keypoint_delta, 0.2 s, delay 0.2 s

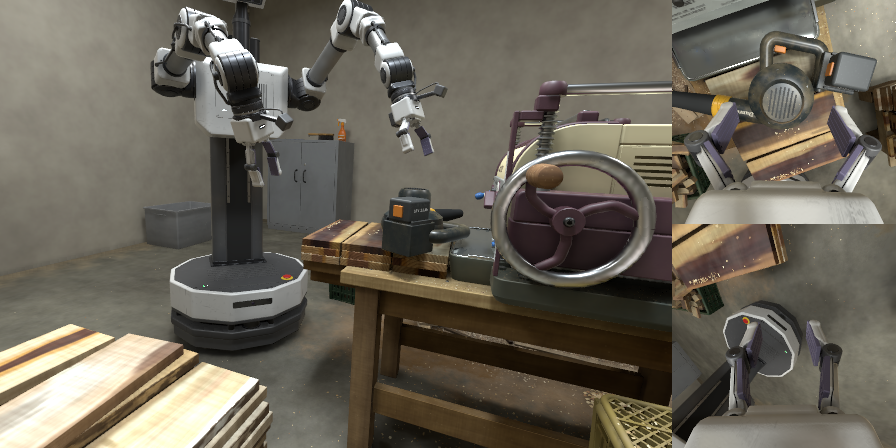R -155 41 778, 20 92 33, -48 38 -79, 50. L 208 -23 869, 28 92 -27, -66 -2 -75, 96. Camera 728, 1 19 98, 100 -4 0

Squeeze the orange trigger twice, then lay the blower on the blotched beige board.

done
